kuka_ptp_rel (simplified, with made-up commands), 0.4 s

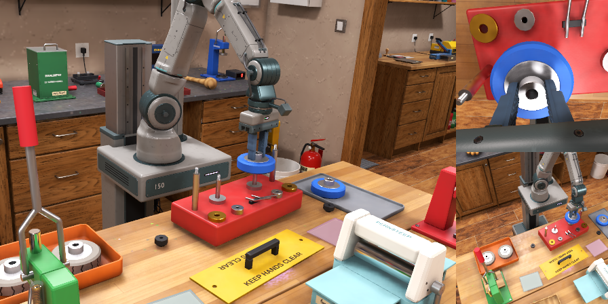R joints -73 14 -67 124 17 51 -11, 423 82 161, 1 0 -100, 12 -99 0, 31. Torso joints 540. Base. Camera 1319 -788 599, -72 61 -33, 63 77 7

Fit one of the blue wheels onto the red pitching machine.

PTP_REL {A1 5.44, A2 5.34, A3 4.56, A4 2.96, A5 7.70, A6 -5.20, A7 -7.00}
GRIP(1.4)
